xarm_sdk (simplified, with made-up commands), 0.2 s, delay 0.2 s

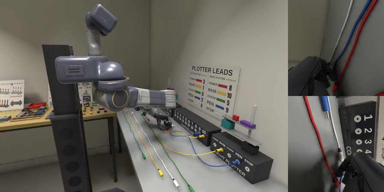R 449 65 1, 10 -65 -75, 99 11 4, 9, tips 16 30 106, 17 65 108, 6 43 74, -10 40 66, -21 39 60. L 439 821 1, -8 65 -75, -98 -17 -4, 9, tips 17 -30 106, 17 -65 108, 6 -43 74, -10 -40 66, -21 -39 59. Base. Camera 39 -736 486, 29 92 -27, 95 -30 -1
right.set_servo_cartesian([448.8, 65.4, 0.9, 177.2, 41.1, 94.6])
right.set_gripper_position(80)
right.move_thumb(16.2, 30.1, 106.3)
right.move_index(17.4, 64.9, 108.2)
right.move_middle(6.3, 43.2, 74.0)
right.move_ring(-9.5, 40.0, 66.0)
right.move_little(-21.3, 38.9, 59.7)
left.set_servo_cartesian([439.2, 820.7, 0.8, -176.9, 41.0, -78.0])
left.set_gripper_position(78)
left.move_thumb(16.9, -30.3, 105.7)
left.move_index(17.4, -65.0, 107.9)
left.move_middle(6.3, -43.3, 74.2)
left.move_ring(-10.0, -40.0, 65.9)
left.move_little(-21.2, -39.5, 59.4)
base.move(0.0, 0.0, 0.0)

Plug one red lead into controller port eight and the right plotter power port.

right.set_servo_cartesian([449.1, 65.3, -1.8, 177.5, 41.0, 94.7])
right.set_gripper_position(32)
right.move_thumb(17.8, 33.5, 106.8)
right.move_index(18.5, 59.6, 107.8)
right.move_middle(6.3, 43.3, 74.2)
right.move_ring(-9.5, 40.0, 66.1)
right.move_little(-20.7, 38.8, 59.1)
left.set_servo_cartesian([438.8, 820.7, -2.5, -177.1, 40.9, -78.2])
left.set_gripper_position(27)
left.move_thumb(17.7, -34.4, 106.6)
left.move_index(18.5, -59.9, 107.8)
left.move_middle(6.2, -43.4, 74.6)
left.move_ring(-10.1, -40.2, 65.5)
left.move_little(-21.6, -39.4, 58.7)
base.move(0.1, 0.0, 0.0)
